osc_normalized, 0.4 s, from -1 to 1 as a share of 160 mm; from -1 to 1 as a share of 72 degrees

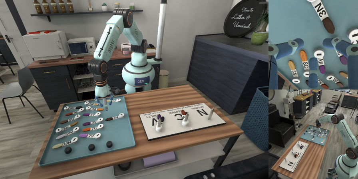R 470 -334 79, 0 1 -100, 55 -83 -1, 41, tips 0 -28 146, 25 14 146, -25 15 146. Base. Camera 1097 -277 567, -83 16 -53, 21 98 -3

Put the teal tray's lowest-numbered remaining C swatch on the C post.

[-0.250, -0.524, -0.101, 0.001, -0.001, 0.093, 0.42, 0.000, 0.000, 0.000, 0.000, 0.000, 0.000, 0.000, 0.000, 0.000, 0.000, 0.000, 0.000]
